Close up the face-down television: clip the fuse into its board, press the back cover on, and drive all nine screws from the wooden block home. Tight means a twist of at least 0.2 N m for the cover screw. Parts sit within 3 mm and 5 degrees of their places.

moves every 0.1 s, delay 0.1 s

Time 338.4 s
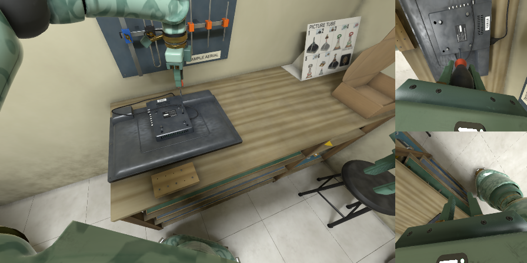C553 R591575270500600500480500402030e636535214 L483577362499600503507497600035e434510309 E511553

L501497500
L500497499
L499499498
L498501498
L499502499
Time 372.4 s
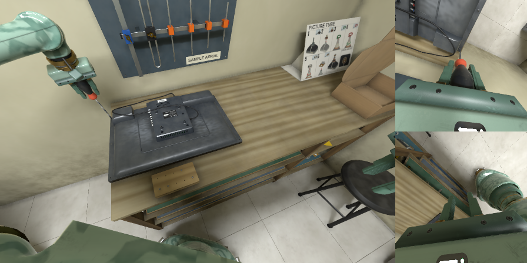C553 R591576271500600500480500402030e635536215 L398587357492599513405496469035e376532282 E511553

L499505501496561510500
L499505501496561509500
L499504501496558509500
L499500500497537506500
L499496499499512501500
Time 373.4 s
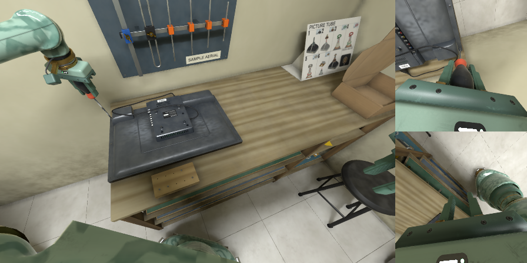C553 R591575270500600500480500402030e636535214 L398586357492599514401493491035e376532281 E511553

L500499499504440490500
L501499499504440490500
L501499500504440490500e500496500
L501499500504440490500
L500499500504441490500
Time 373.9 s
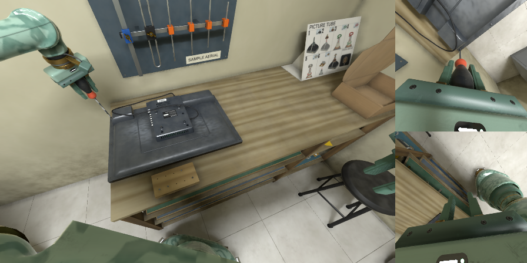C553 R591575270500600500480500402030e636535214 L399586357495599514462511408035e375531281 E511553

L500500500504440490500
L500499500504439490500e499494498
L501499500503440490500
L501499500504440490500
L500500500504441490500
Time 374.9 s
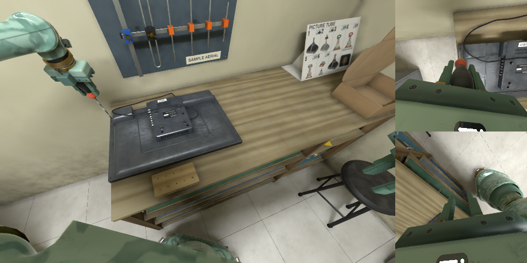C553 R591576271500600500480500402030e636535214 L398586357495598520597500525035e374528279 E511553

L500499499504441490500
L500499499505440490500
L499499499505440490500e501494501
L499499499504440490500
L499499499504441490500
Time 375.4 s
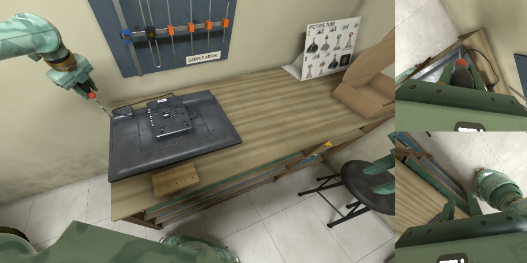C553 R592576271500600500480500402030e636536214 L398587357492598520523483596035e375526280 E511553

L500500499504444490500
L500500500503463494500
L500501500
L500502499
L500502499500500500500
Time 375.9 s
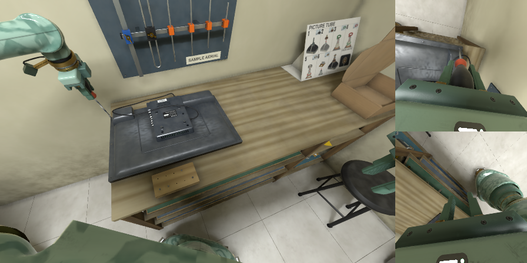C553 R592576271500600500480500402030e636536214 L398587358490598518469479593035e376526281 E511553

L499501500
hold
L500500500500500500500
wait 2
L500502500
L499504500500504500500
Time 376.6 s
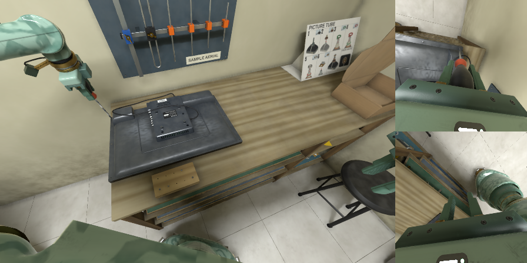C553 R592576271500600500480500402030e636536214 L398588358490598518469480593035e376526281 E511553

L499505501499524504500e498501498
L499505501497546507500e498502498
L500505502496557510500
L500505501496561510500
L500505501496562510500
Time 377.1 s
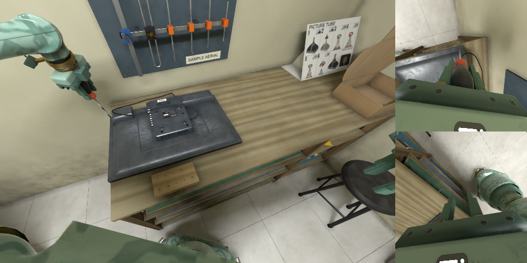C553 R591575270500600500480500402030e635535214 L398587358492598520533484593035e375526280 E511553

L499505501496561510500
L499505501496562510500
L500505500496561510500e499503499
L500505500496561510500e500501500
L500505500496561510500e500503500
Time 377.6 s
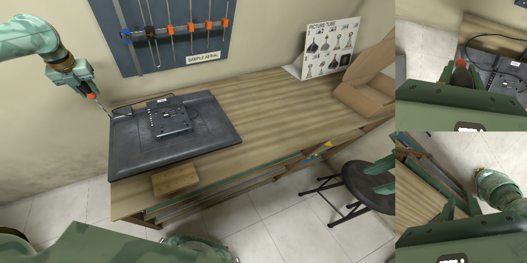C553 R591576271500600500480500402030e635535215 L398587358495598520599502514035e374528280 E511553

L499505500496561510500e500505501
L499505500496561510500e501503502
L499505500496562510500
L499505500496561510500
L499505500496561510500
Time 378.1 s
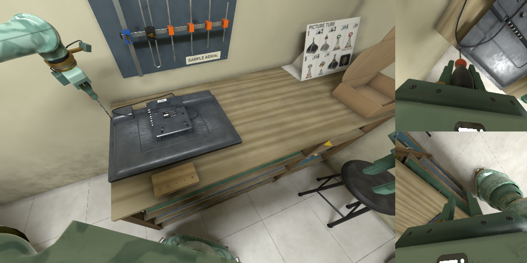C553 R591576271500600500480500402030e635536215 L399588357497599517557515419035e375530281 E511553

L499505501496561510500
L499505501496561510500
L499505500496562510500e501502502
L499505500496562510500e501501502
L498505501496562510500e501503502
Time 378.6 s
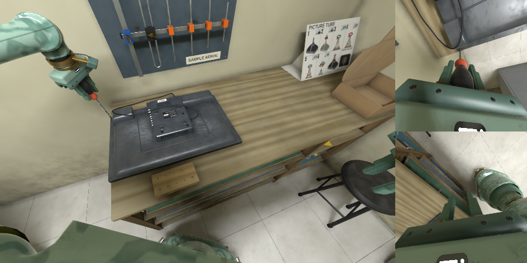C553 R591575271500600500480500402030e635536215 L398587357495599513453509412035e376531282 E511553

L498505501496561510500e500504500
L498505501496561509500e499503498
L499505501496561509500
L499505501496561510500
L499505501496562510500
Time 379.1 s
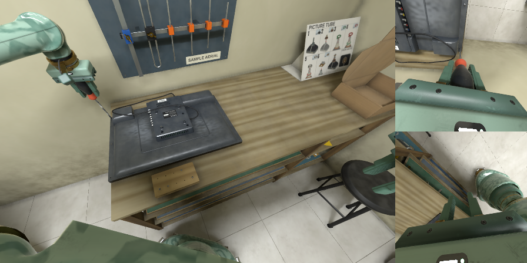C553 R591576271500600500480500402030e635535215 L398588357491599514400491500035e376532282 E511553

L499504501496558509500
L499500500497538506500
L500496499499511501500
L500496499502480496500
L501496499504455492500
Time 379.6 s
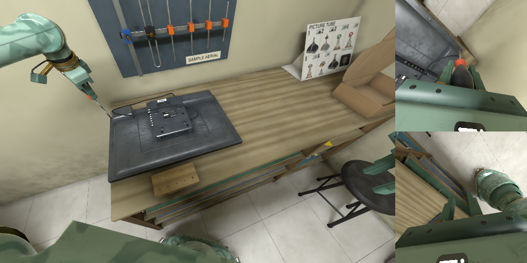C553 R592575270500600500480500402030e636535214 L398587357490598516419483557035e375533281 E511553

L500498499504443491500e502495503
L500499499504440490500
L501499499504440490500
L501499499504441490500
L501500500504440490500e501493501
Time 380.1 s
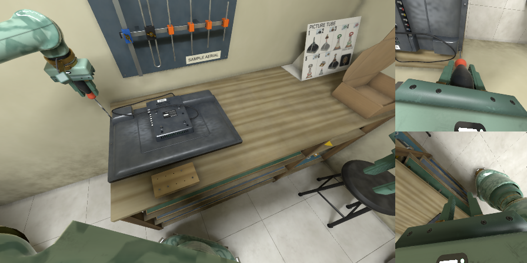C553 R591575270500600500480500402030e636535214 L398586357493599514409499459035e376532281 E511553

L501500500504440490500
L501499500504441490500
L500499499504441490500
L500499500504440490500
L500499500504440490500
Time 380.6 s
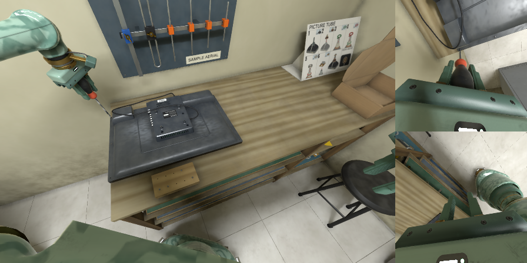C553 R592575270500600500480500402030e636535214 L399586357496599515494514401035e375530280 E511553

L501499500504440490500
L500499500504440490500e498494496
L500499500504440489500
L500499500504441489500
L500500500504440490500
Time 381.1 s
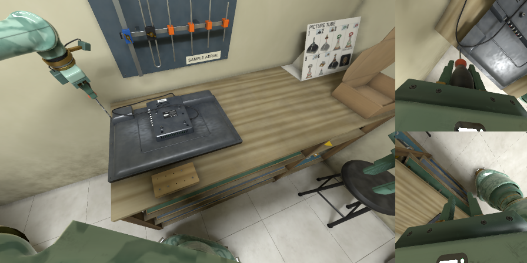C553 R592576271500600500480500402030e636535214 L399587357497598518586511451035e374529279 E511553

L499499500504440490500
L500499500504441490500
L500499500504440490500e500494499
L500499500504439490500
L499498500504439490500
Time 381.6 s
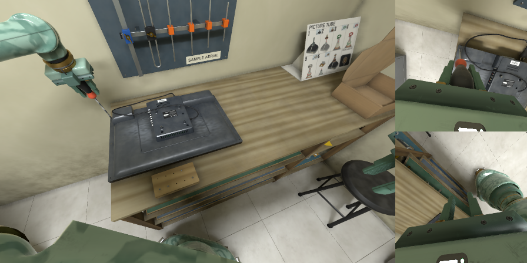C553 R592576271500600500480500402030e636535214 L399587357494598520584494554035e375527279 E511553

L499499499504441490500
L499499499504440490500
L499499499504440490500e502493503
L499499499504443490500
L500500499503464494500
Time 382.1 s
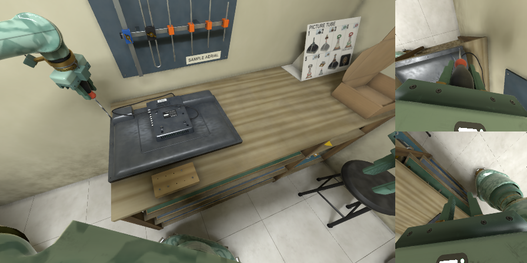C553 R592576271500600500480500402030e636535214 L398586357491598519490481598035e376525280 E511553

L500501499
L500502500500498500500
L500502500
hold
hold
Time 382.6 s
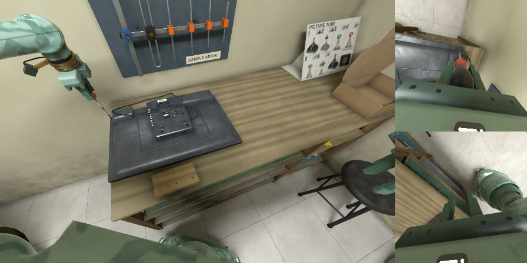C553 R591576271500600500480500402030e636535214 L398587357490598518469480593035e376525281 E511553

L500503500
L499504500500503500500
L499505501499523504500
L499505501497546507500
L500505501496559510500
L500505501496561510500e497504497
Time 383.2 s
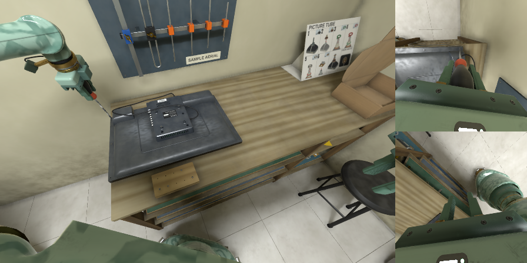C553 R591576271500600500480500402030e635535215 L398588358491598519512482598035e375527280 E511553

L500505501496561510500e498502497
L500505501496561510500
L500505501496561510500
L499505501496562510500
L499505500496562509500
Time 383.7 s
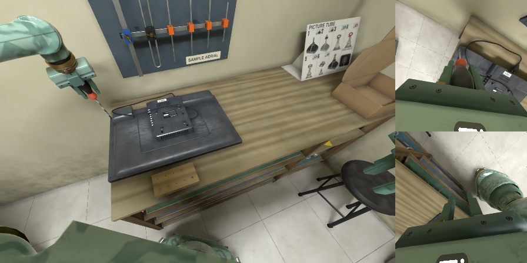C553 R591576271500600500480500402030e635535215 L398587358494598520593498536035e375528280 E511553

L499505500496562509500
L500505500497561510500e500503501
L500505500497561510500e501501502
L500505500496561510500e501501501
L499505500496561510500
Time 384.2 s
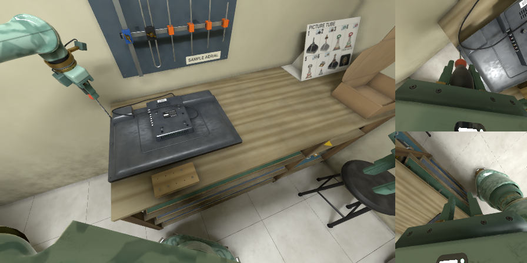C553 R591576271500600500480500402030e635535215 L399588358497598517574514434035e375529280 E511553

L499505500496561510500
L499505500496561510500
L499505500496561510500
L498505500496562510500
L498505500496562510500e501502502
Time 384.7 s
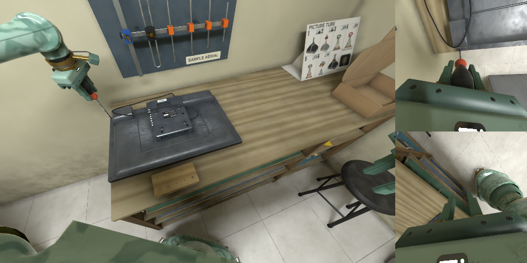C553 R591576271500600500480500402030e635535215 L399588357495599514474512404035e376531282 E511553

L498505501496562510500e501500501
L499505501496561510500
L499505501496561510500
L498505501496562510500
L498505501496562509500
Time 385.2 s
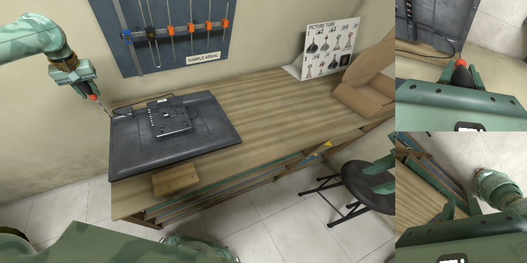C553 R591576271500600500480500402030e635536215 L398588357491599513403494478035e376532283 E511553

L498505501496562509500
L499504501496557509500
L500500500498538506500
L500496499499512502500
L500496499502480496500e500493500
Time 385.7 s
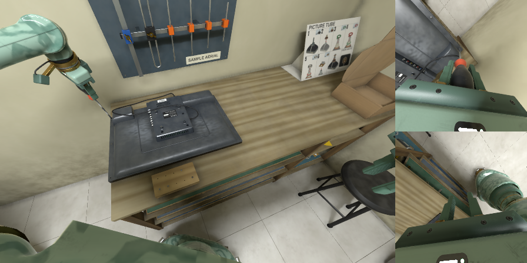C553 R591576271500600500480500402030e636535214 L398588357490598516422482560035e375534281 E511553

L500497499503455492500
L500498499504443490500
L501499499504440490500
L501499499504440490500
L501499499504441490500
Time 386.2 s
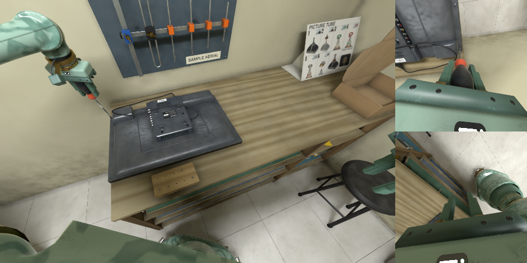C553 R592576271500600500480500402030e636535214 L398587357492599514402495479035e376532281 E511553

L501499499504441490500e499495498
L501500500504440490500
L500499500503440490500
L500499500503440490500
L500499500504440490500
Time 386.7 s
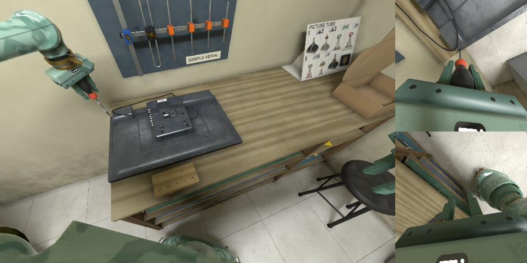C553 R591575271500600500480500402030e636535214 L398587357496599514473512405035e375530281 E511553

L501499500504440490500e498496497
L501499500504439490500
L500499500504441490500
L500500500504440490500
L499499500504440490500
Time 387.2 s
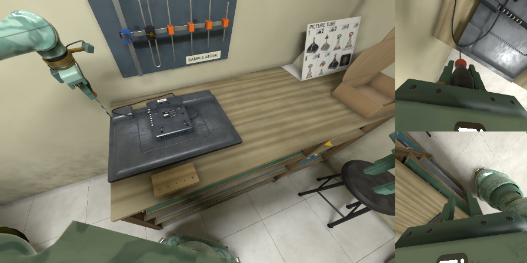C553 R591575270500600500480500402030e636535214 L399587357498598518573514433035e374529279 E511553

L500499500504440490500e499495498
L500499500504441490500
L500499500504441490500
L499499499504440490500
L499499499504440490500e500495500
